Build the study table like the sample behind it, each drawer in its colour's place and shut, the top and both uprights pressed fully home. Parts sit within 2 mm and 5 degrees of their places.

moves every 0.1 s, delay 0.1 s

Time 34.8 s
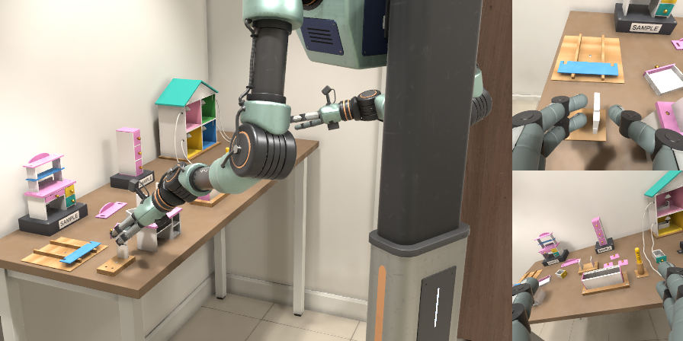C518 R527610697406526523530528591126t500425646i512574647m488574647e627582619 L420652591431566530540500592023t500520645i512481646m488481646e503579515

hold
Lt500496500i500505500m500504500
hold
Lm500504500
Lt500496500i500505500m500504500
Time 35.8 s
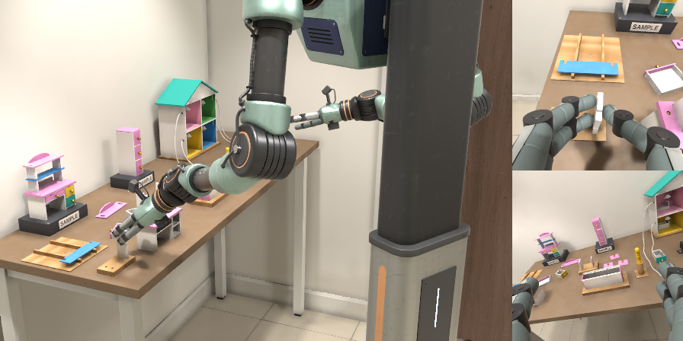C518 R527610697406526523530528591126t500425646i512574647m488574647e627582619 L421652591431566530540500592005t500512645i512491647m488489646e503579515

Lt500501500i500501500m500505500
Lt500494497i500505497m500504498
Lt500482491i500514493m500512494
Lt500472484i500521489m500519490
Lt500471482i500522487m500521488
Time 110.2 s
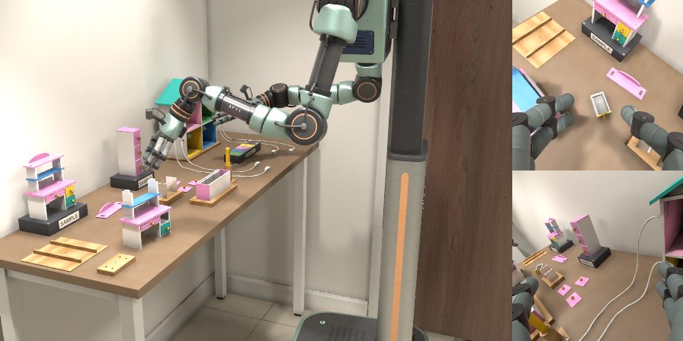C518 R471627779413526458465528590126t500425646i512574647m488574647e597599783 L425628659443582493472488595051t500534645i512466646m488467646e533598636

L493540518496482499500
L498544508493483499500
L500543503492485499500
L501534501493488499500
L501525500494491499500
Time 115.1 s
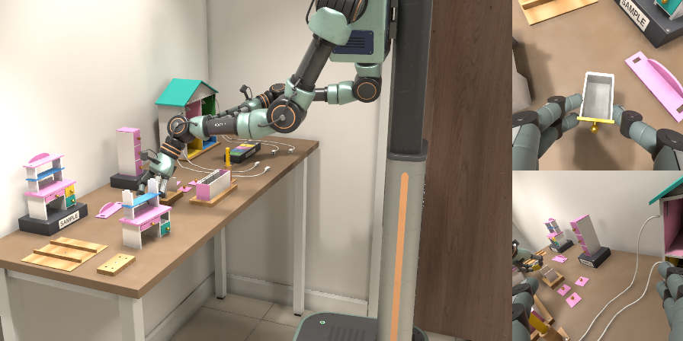C518 R470627780413526458465528589126t500425646i512574647m488574647e598599783 L419657664451581468444499583030t500522645i512477647m488473646e523595660

L503442494505517500500t500491497i500510497m500503499
L508446488503518501500t500490497i500511497m500504499
L516451480501519501500
L526463470499519500500
L534474461497518499500i500511496
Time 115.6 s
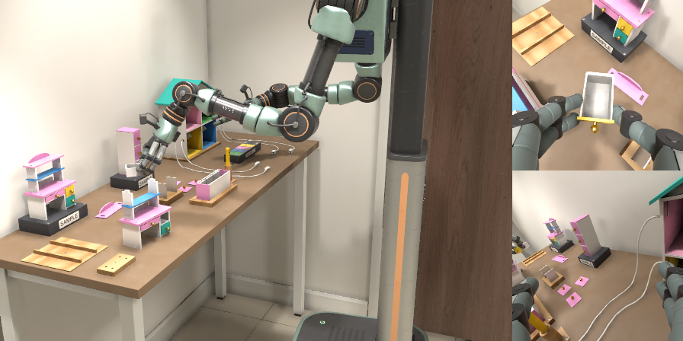C518 R471627780413526458465528589126t500425646i512574647m488574647e597599783 L422629659444582490472493596030t500522645i512477647m488473646e530598644

L537487457495516499500
L538494456494514498500
L534500462495512498500
L531502466495511499500t500491497i500510497m500503499
L528505469496511499500t500494498i500509498m500501500
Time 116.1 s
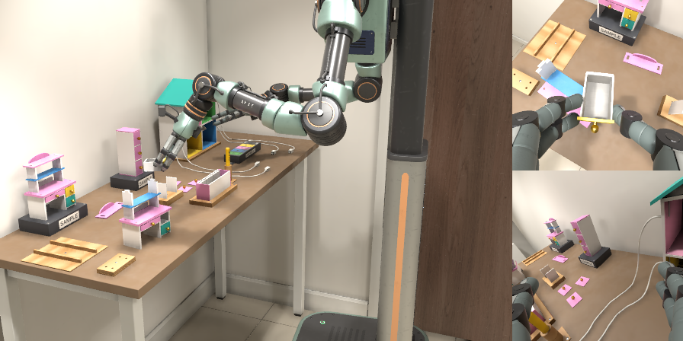C518 R471627779413526458465528589126t500425646i512574647m488574647e597599783 L440622639444583499500502600030t500522645i512477646m488473646e542585602

L526512471497512499500
L524519472498514500500
L520529478500515501500
L514540486503516501500
L507545492505515502500
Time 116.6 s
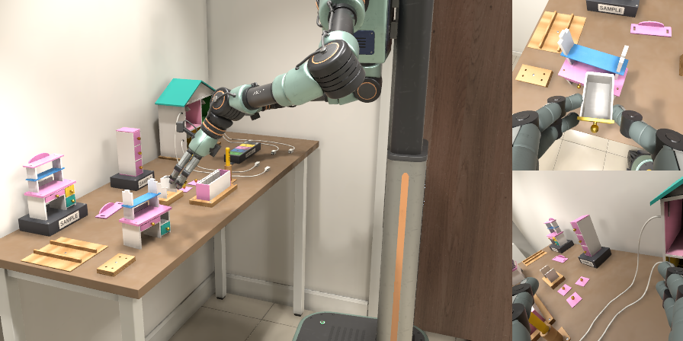C518 R471627779413526458465528589126t500425646i512574647m488574647e597599783 L452631624445583508523506597030t500522645i512477647m488473646e543551576

L503544496505514503500
L500539499504512503500t500492497m500503499
L497533503502508502500t500493498m500502500
L494525505
L495513505
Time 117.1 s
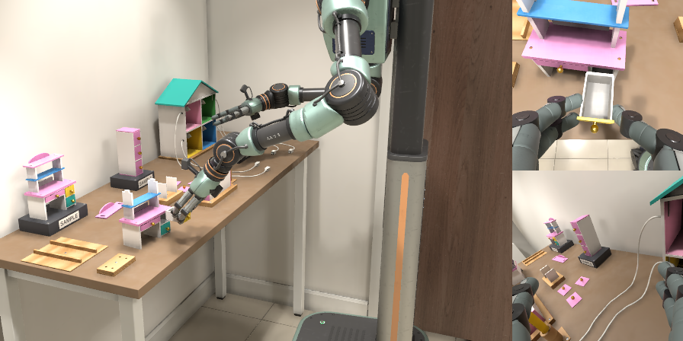C518 R471627779413526458465528590126t500425646i512574647m488574647e597599783 L453653622446580526543500590030t500522645i512477647m488473646e553571587

L499504502500501500500
hold
hold
L498497501
L495497503499500499500
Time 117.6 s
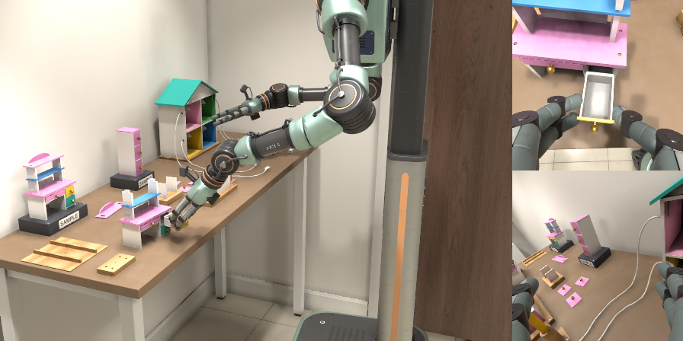C518 R471627779413526458465528590126t500425646i512574647m488574647e597599783 L452657624446580527545500589030t500522645i512477647m488473646e553576591

L494497504
L496499503
L497499502
L498499502
L499499502
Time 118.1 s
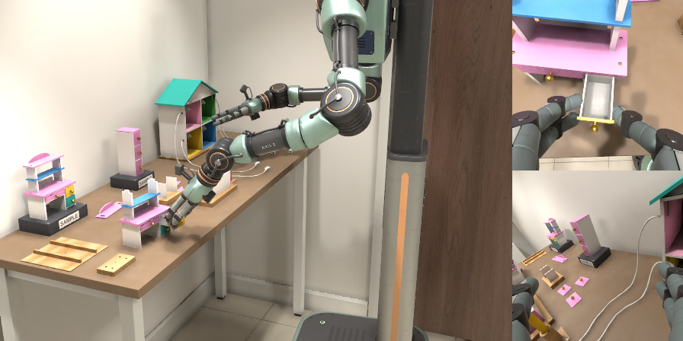C518 R471627779413526458465528590126t500425646i512574647m488574647e597599783 L449656625447581526545500589030t500522645i512477647m488473646e551578593

hold
hold
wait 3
L501498501
hold
hold
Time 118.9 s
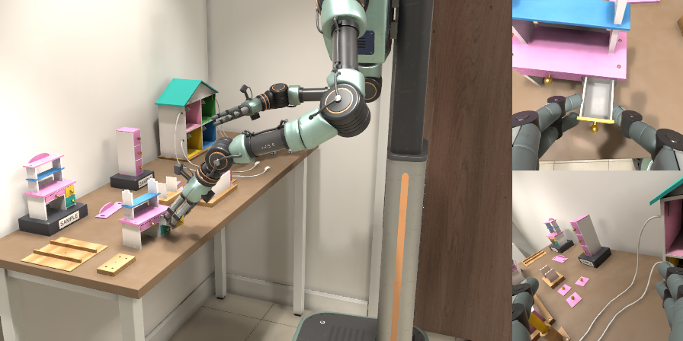C518 R471627779413526458465528590126t500425646i512574647m488574647e597599783 L449656626447581526545500589030t500522645i512477647m488473646e551578593

hold
L499499502
L496499503
L492499505
L490499506
L494499504500501500500
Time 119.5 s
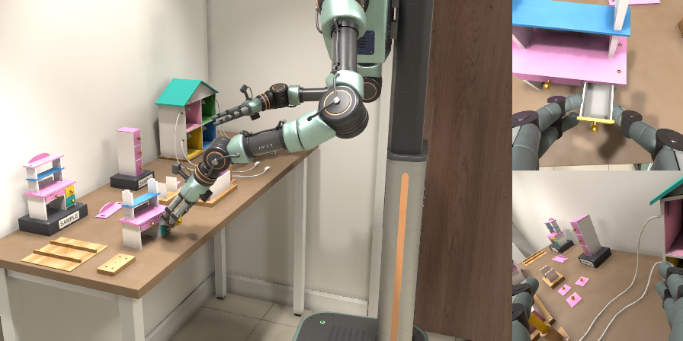C518 R471627779413526458465528590126t500425646i512574647m488574647e597599783 L447656627447581526545500589030t500522645i512477647m488473646e550580595

hold
L501498500500500500500
hold
hold
Lt500495499i500507498
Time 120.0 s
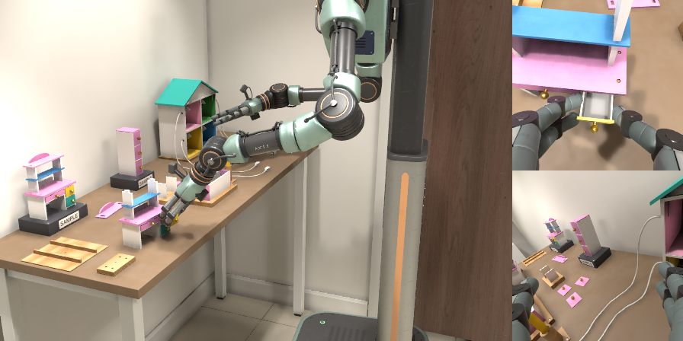C518 R471627779413526458465528590126t500425646i512574647m488574647e597599783 L445656628447581527545500589030t500522645i512477647m488473646e549581597

Lt500498500i500502500m500501500
Lt500501500i500499500m500499500
Lt500502500i500498500m500497500
Lt500503500i500497500m500496500
Lt500504500i500496500m500495500
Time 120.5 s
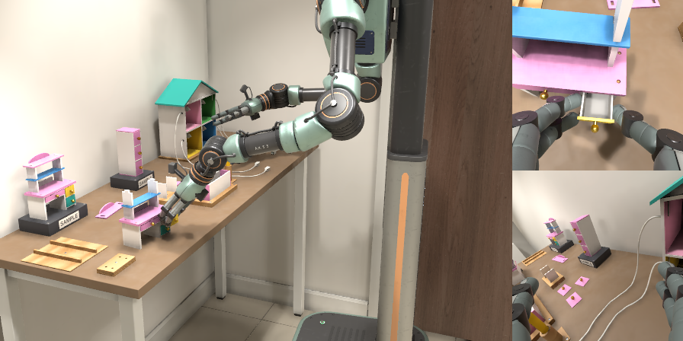C518 R471627779413526458465528590126t500425646i512574647m488574647e597599783 L445656628447581527545500589034t500524646i512475647m488471647e549581597

Lt500508500i500494500m500495500
Lm500499500
Lm500501500
hold
L503499499
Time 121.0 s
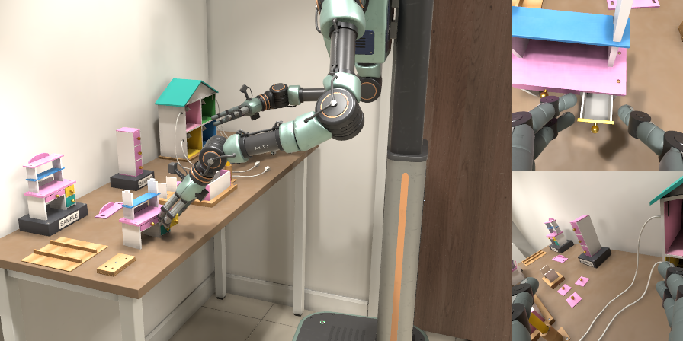C518 R471627779413526458465528590126t500425646i512574647m488574647e597599783 L445656628447581527545500589047t500532646i512469647m488467646e549581597

L512500495499502499500
L522500491498503499500
L528502492498503498500
L528505499499503498500
L522507508499502498500
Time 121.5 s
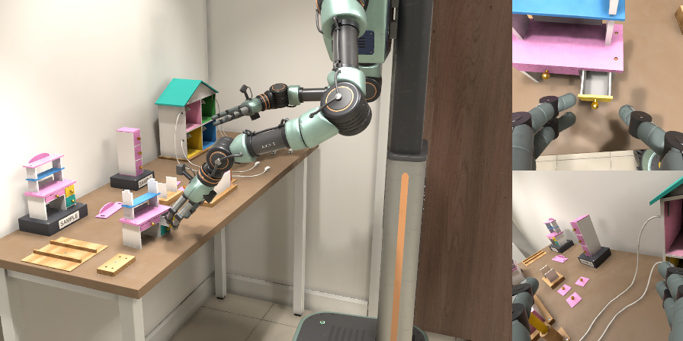C518 R471627779413526458465528589126t500425646i512574647m488574647e597599783 L452657625450582527548501588047t500532646i512469647m488468647e552576592

L515507513499501498500
L508504510
hold
L501499501
hold
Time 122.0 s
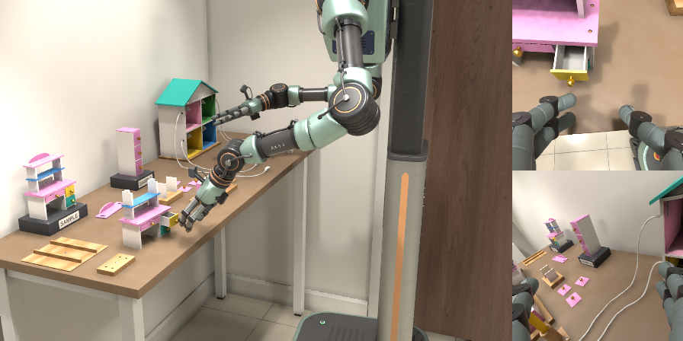C518 R471627779413526458465528589126t500425646i512574647m488574647e597599783 L459659629452584527550501587047t500532646i512469647m488468647e556577593

L500499500
L496499502501500500500
L493499504
L491498505
L491497505
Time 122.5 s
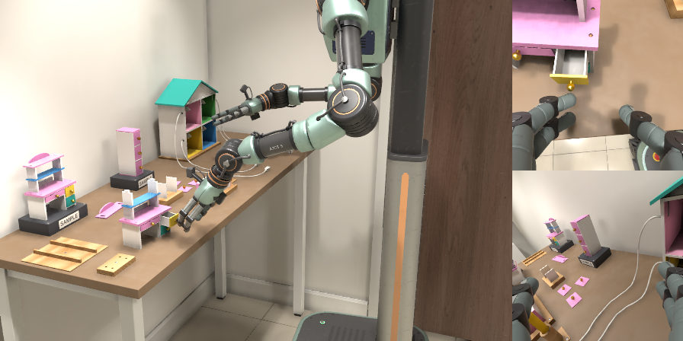C518 R471627779413526458465528590126t500425646i512574647m488574647e597599783 L457660629452584527550500587047t500532646i512469647m488468647e555579594

L491498506
L491498506
L491498505
L493498505
L496499503
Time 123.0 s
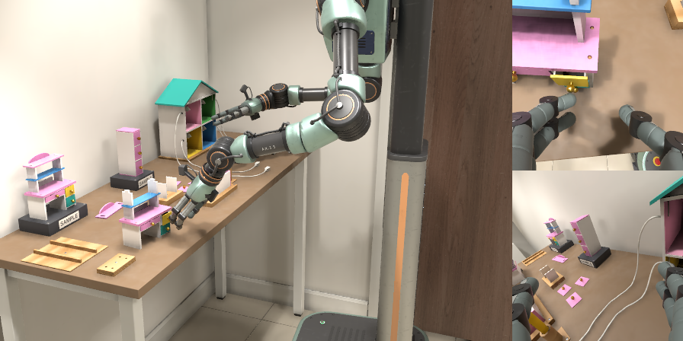C518 R471627779413526458465528590126t500425646i512574647m488574647e597599783 L452659632452584527550500587047t500532646i512469647m488468647e552582598

L499499501
hold
hold
L507488496500501500500t500491500i500509500m500508500
L512476494t500487500i500513500m500512500
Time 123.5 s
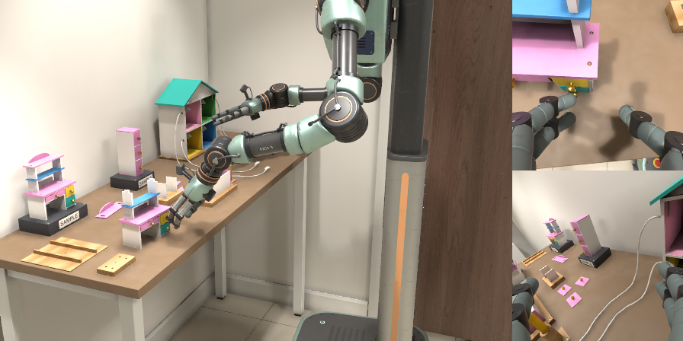C518 R471627779413526458465528590126t500425646i512574647m488574647e597599783 L451659633452584527550500587046t500532646i512469647m488468647e551583599

L509463496498502499500t500487499i500513499m500512500
L502453500497502498500t500494499i500507499m500505500
L497446503496503498500t500497500i500504500m500505500
L495447505495504499500t500497499i500502499m500502499
L492453509492505501500t500499500i500501500m500503500
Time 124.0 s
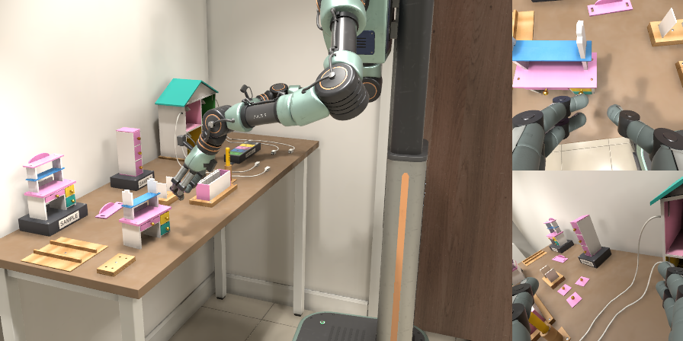C518 R471627779413526458465528590126t500425646i512574647m488574647e597599783 L452637632455586525553503585020t500519645i512482647m488481647e547565583

L488460513489506504500t500497499i500503499m500502499
L485473514486506506500t500500501i500500501m500501501
L484485515485506507500t500497499i500502499m500502499
L483493516485506507500t500501501i500499501m500500501
L483497517485506507500i500499500
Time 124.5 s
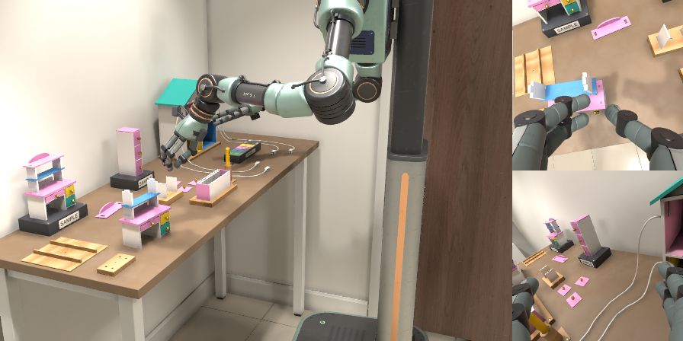C518 R471627779413526458465528590126t500425646i512574647m488574647e597599783 L445622638450586511560526575015t500516645i512484646m488483646e541568586

L485499515486505506500
L489500511488503504500t500501500
L494500506493502503500
L499499502
hold
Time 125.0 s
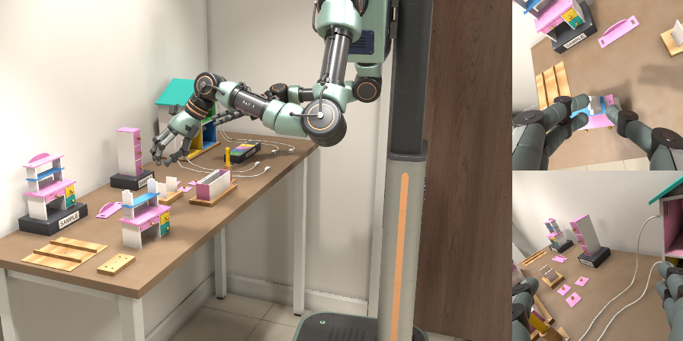C518 R471627780413526458465528589126t500425646i512574647m488574647e597599783 L438622644443582499562544564018t500518645i512483646m488483647e541589609

hold
hold
hold
B500502498
B498508492
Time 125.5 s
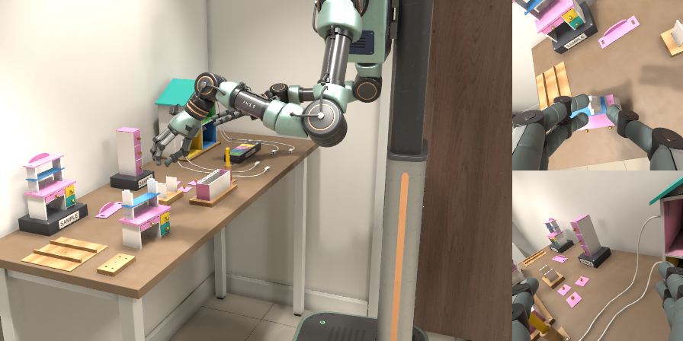C518 R471627779413526458465528590126t500425646i512574647m488574647e597599783 L439622643443582499562544565018t500518645i512483646m488483647e542589609

B496518483
B494529473
B493538465
B492547457
B492553451
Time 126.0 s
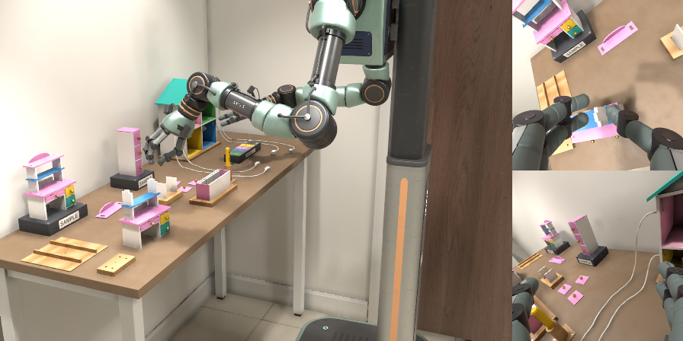C518 R477627776410526466473528592126t500425646i512574647m488574647e602599771 L433622644443582504568544559018t500518645i512483646m488483647e534589601

B491560443
B490565438
B490568436
B490570435
B490571434
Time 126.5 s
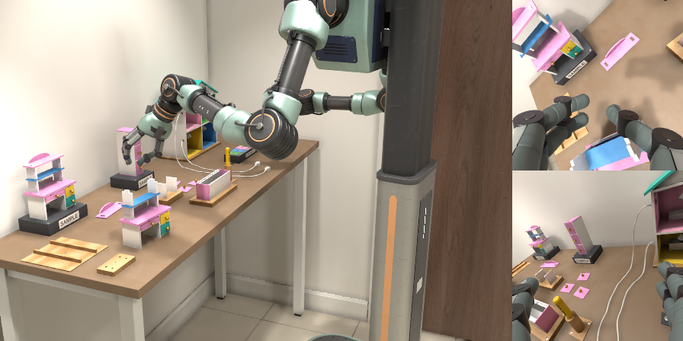C518 R489627765404526486493528596126t500425646i512574647m488574647e610599735 L418622645445582516579544543018t500518645i512483646m488483647e509589583

B490571433
B490568435
B491564439
B491559444
B492552451
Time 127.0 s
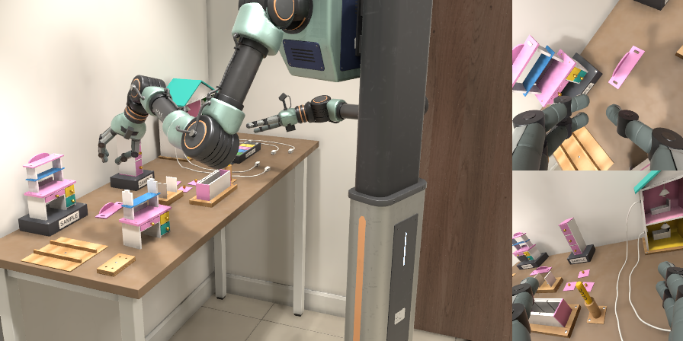C518 R499627750404526508516528595126t500425646i512574647m488574647e610599693 L402622650450582528587544524018t500518645i512483646m488483647e476589569

B492546456
B493538464
B495528473
B497518482
B498508492
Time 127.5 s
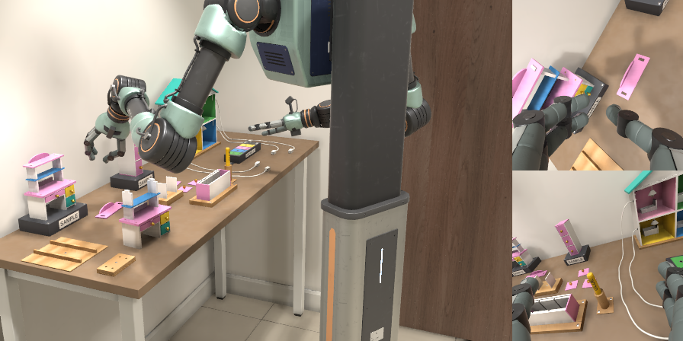C518 R503627741406526521528528592126t500425646i512574647m488574647e606599667 L394622654455582535589544512018t500518645i512483646m488483647e454589564

hold
hold
hold
hold
hold
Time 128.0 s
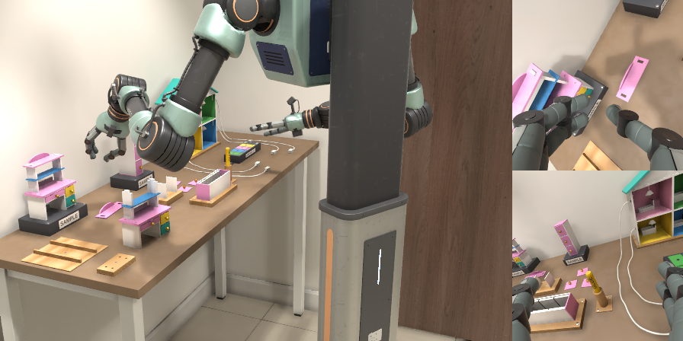C518 R504627741406526522529528591126t500425646i512574647m488574647e605599665 L394622656455582535589544511018t500518645i512483646m488483647e452589564

L497515508496504499500
L495531519492508498500
L495541528490511496500
L495543529488512495500
L495538525488511492500
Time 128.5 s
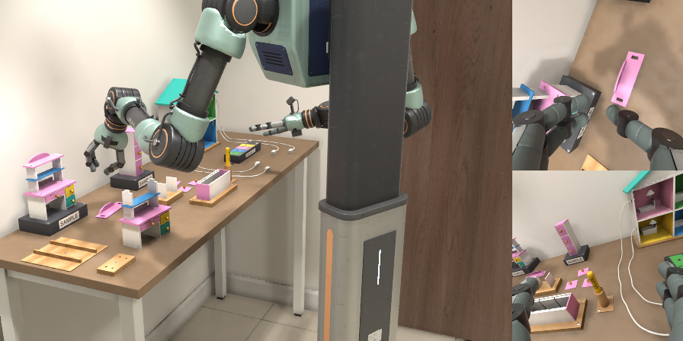C518 R504627741406526522529528591126t500425646i512574647m488574647e605599665 L391638665464589528592540493018t500518645i512483646m488483647e457596583

L495531520488510489500
L495524516487508487500
L496518512487506486500
L497514510488505486500
L497513509489504487500
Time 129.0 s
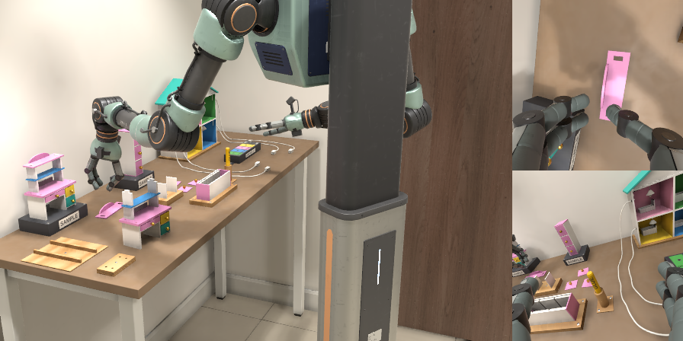C518 R504627741406526522529528591126t500425646i512574647m488574647e605599665 L390650673486598512595517475018t500518645i512483646m488483647e452592603

L499510507491503490500
L499506504493502492500
L500503501
hold
L502499498500500500500
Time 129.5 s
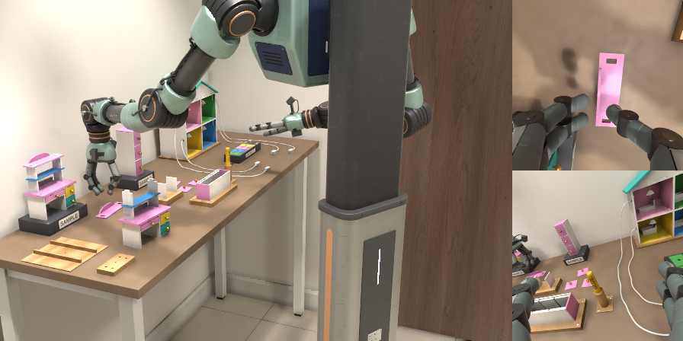C518 R504627741406526522529528591126t500425646i512574647m488574647e605599665 L389655675500600500595500469018t500518645i512483646m488483647e444582619

L501498499
hold
hold
L501508500
L502517500500501501500
L502522500
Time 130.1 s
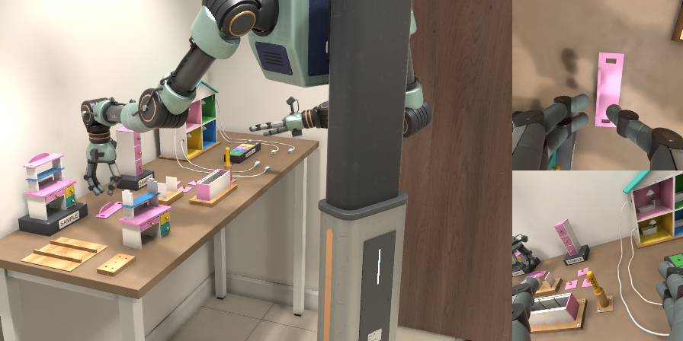C518 R504627741406526522529528591126t500425646i512574647m488574647e605599665 L389655675500600500595500469018t500518645i512483646m488483647e444582620

L501520500
L501516500
L501512499
hold
hold
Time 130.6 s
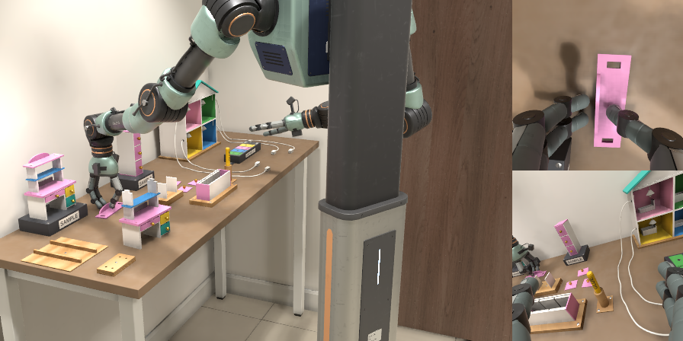C518 R504627741406526522529528591126t500425646i512574647m488574647e605599665 L390666676500600500595500468018t500518645i512483646m488483647e443579624

L501500499
hold
hold
Lt500496500i500504500m500505499
Li500505500m500506499
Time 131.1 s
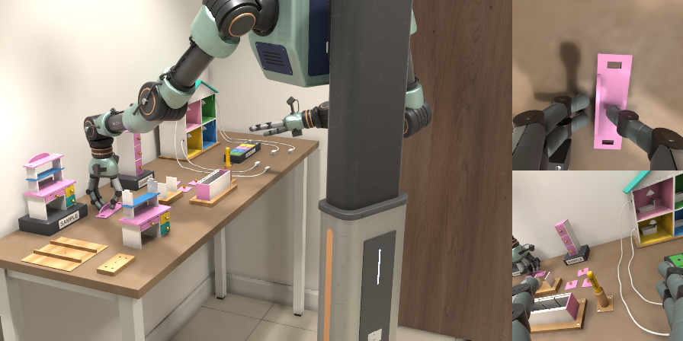C518 R504627741406526522529528591126t500425646i512574647m488574647e605599665 L390666676499600500595501468018t500518645i512483646m488483647e443579624

Lt500496500m500506500
Lt500496500i500505500m500505500
Lt500496500i500505500m500499500
Lt500496501i500501500m500499500
Lt500496501i500499500
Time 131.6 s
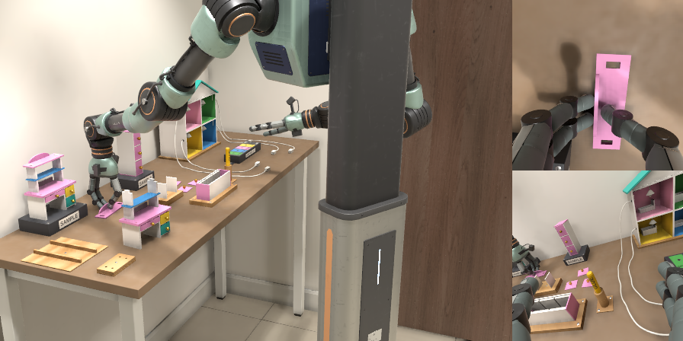C518 R504627741406526522529528591126t500425646i512574647m488574647e605599665 L389666676499600500595501468006t500511645i512489647m488488647e443579624

Lt500496500
Lt500498499i500503499m500503499
Lt500493496i500509497m500508497
Lt500488493i500513495m500512495
Lt500486493i500513495m500512495
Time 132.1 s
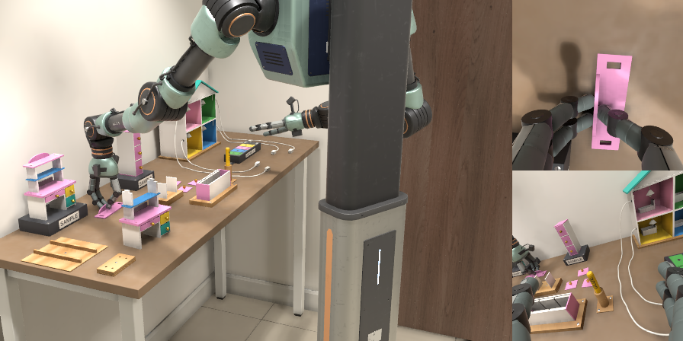C518 R504627741406526522529528591126t500425646i512574647m488574647e605599665 L390666676499600500595501469000t500507644i512490646m488489646e443579624

hold
hold
L501488498
L502478496501500502500
L505471493503501504500
L508470489504502505500
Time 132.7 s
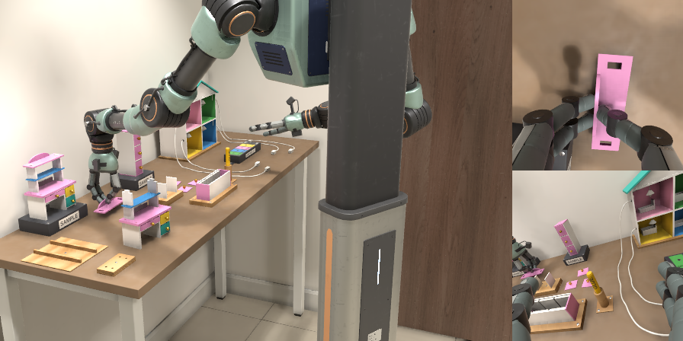C518 R504627741406526522529528591126t500425646i512574647m488574647e605599665 L390661675498600501595503468000t500506644i512491646m488490646e445582620

L508467488505502506500
L510463486505503506500
L511458485505503507500
L514454482506503508500
L516454479506503508500
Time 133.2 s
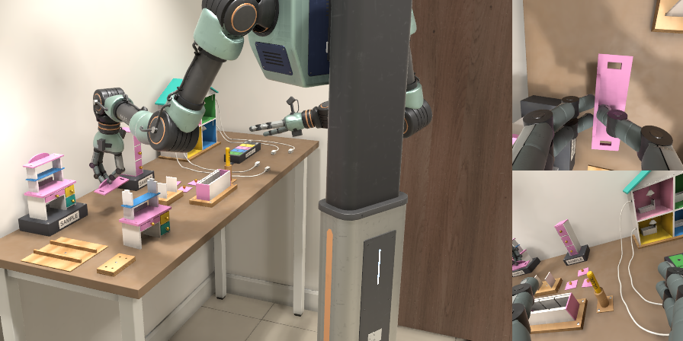C518 R504627741406526522529528591126t500425646i512574647m488574647e605599665 L394642669486598511592517465000t500506644i512491646m488490646e452592602

L520458473504504506500
L523464468502504504500
L526476463499503501500
L528487460496503497500
L529495458494503494500
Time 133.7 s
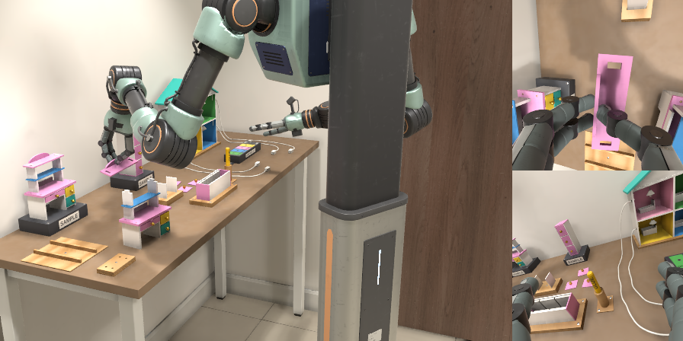C518 R504627741406526522529528591126t500425646i512574647m488574647e605599665 L406624653479597516588525460000t500506644i512491646m488490646e453593579

L529499457492503492500
L528500458491503490500
L526501462491503488500
L519506472494502490500
L511511484496501494500
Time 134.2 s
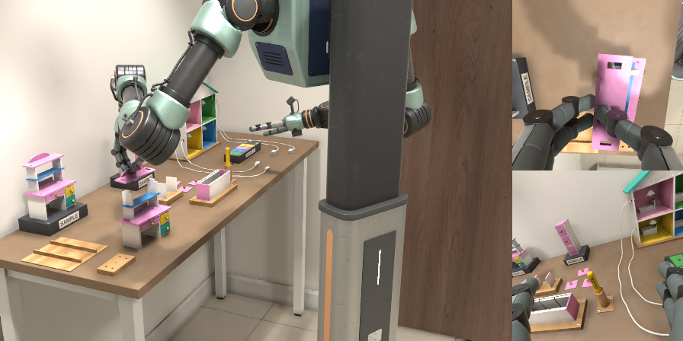C518 R504627741406526522529528591126t500425646i512574647m488574647e605599665 L420624631495600503588505453000t500506644i512491646m488490646e446582557

L505510493
L502504498499500499500
L501500500
hold
hold
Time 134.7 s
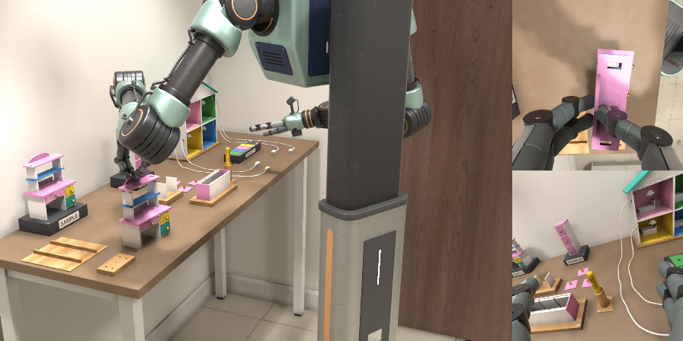C518 R504627741406526522529528591126t500425646i512574647m488574647e605599665 L422628629499600500588501452000t500506644i512491646m488490646e447581554

L500500499
L501502500499499501500
L501503500
L501503500500500501500
L501503499t500488494i500513494m500510496
L501503499
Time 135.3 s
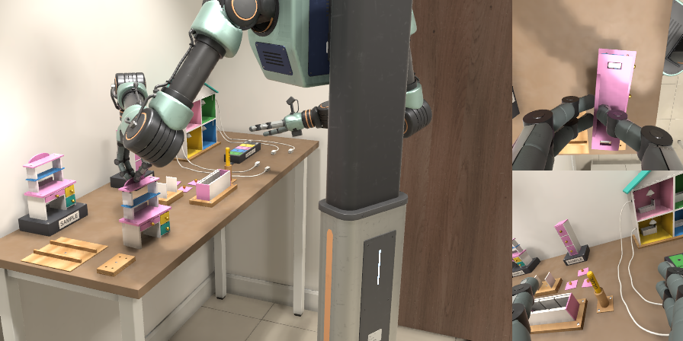C518 R504627741406526522529528591126t500425646i512574647m488574647e605599665 L422629629498600499588501453000t500506644i512491646m488490646e448583555

hold
L501500500
hold
hold
L500499499t500491496i500509496m500508497
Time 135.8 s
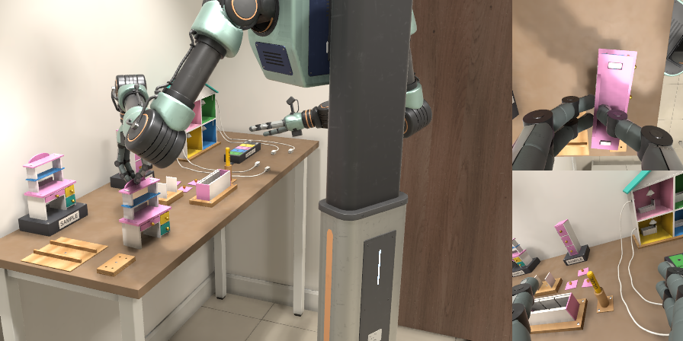C518 R504627741406526522529528591126t500425646i512574647m488574647e605599665 L422630629498600499588502453000t500506644i512491646m488490646e449584555

Lt500497499i500503499m500503499
L501498499t500501500i500499500m500499500
Lt500502500i500498500m500498500
Lt500503500i500497500m500497500
Lt500504500i500496500m500496500
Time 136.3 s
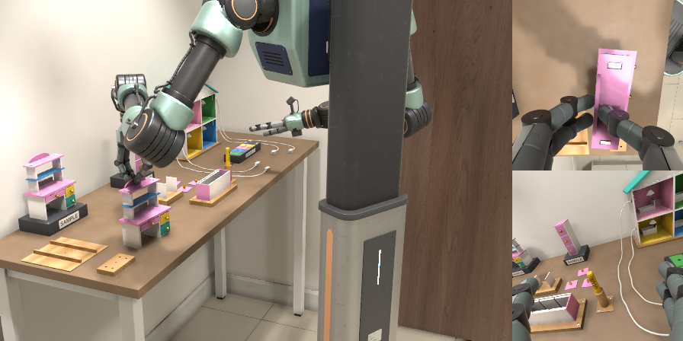C518 R504627741406526522529528591126t500425646i512574647m488574647e605599665 L422630629498600499588501453003t500509645i512489647m488488646e449583555

Lt500507500i500495500m500495500
Lt500507500m500497500
hold
L501497500t500505501i500496500m500497500
L502485501501500501500t500512501i500488500m500489500
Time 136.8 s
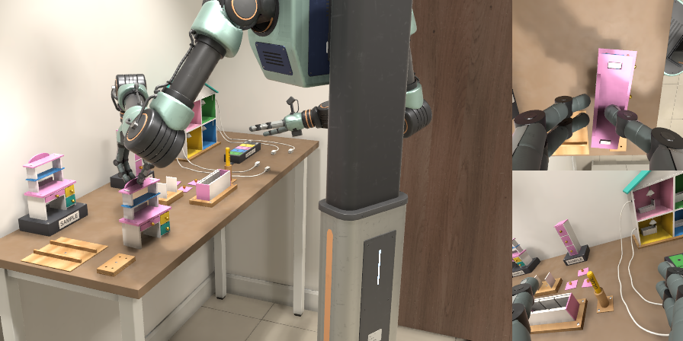C518 R504627741406526522529528591126t500425646i512574647m488574647e605599665 L422630629498600499588501453016t500517645i512484647m488484646e449583555

L503473503503500503500t500520500i500481500m500481500
L507477508507500507500t500519500i500482500m500481500
L511490515511500510500i500488500
L515498521514501512500m500494500
L516499525515501512500
